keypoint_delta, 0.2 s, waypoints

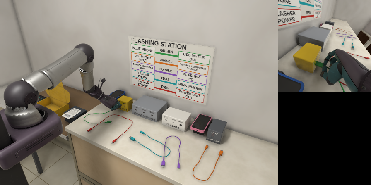R -163 756 1194, 32 89 34, 83 -8 -56, 0, tips 18 39 106, 20 54 108, 7 45 62, -10 43 56, -22 42 51. Base. Camera 1723, -1 47 88, 100 2 0

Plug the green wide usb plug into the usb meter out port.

R499500500498501503506499497t500493501i498507500m500498509r500498508l501497508 B500500500
